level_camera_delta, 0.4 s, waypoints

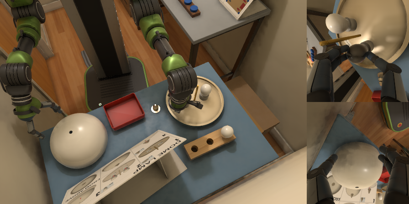R -455 786 327, 22 97 -8, 33 1 95, 99, tips 0 -59 146, 12 58 147, -12 58 147. L 92 787 428, 28 82 50, -41 57 -71, 39, tips 0 28 144, 12 -28 147, -12 -28 146. Base. Camera 868, -5 89 46, 100 5 0

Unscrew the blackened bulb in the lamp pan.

R500500500500500500499t500500500i500500500m500500500 L501500501500457499485t500475491i500521494m500520494 B500500500
